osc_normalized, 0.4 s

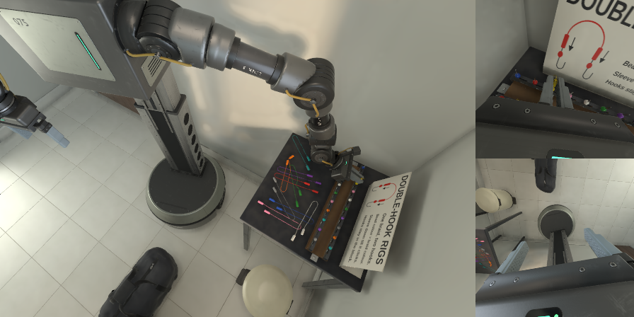R 313 -48 1188, 0 0 -100, 0 -100 0, 110. L 50 897 859, 9 85 -53, 99 -11 0, 8. Base. Camera 524 557 1689, -47 -15 -87, -25 97 -3

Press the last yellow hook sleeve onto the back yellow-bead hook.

[0.000, 0.000, 0.000, 0.000, 0.000, 0.000, -1.00, -0.002, -0.003, -0.064, 0.000, 0.000, 0.000, 0.89, 0.000, 0.000, 0.000]
